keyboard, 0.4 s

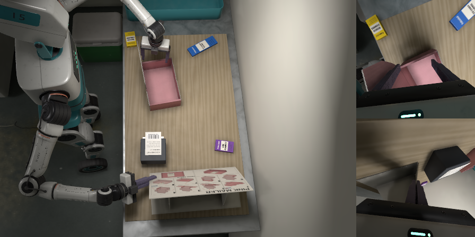R -53 1534 267, 74 56 39, -8 -50 86, 3. L -59 1492 876, -4 100 4, 99 5 -10, 108. Base. Camera 1616, 4 94 35, 100 -4 0

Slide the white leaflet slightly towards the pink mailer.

R> w12 e2 z27
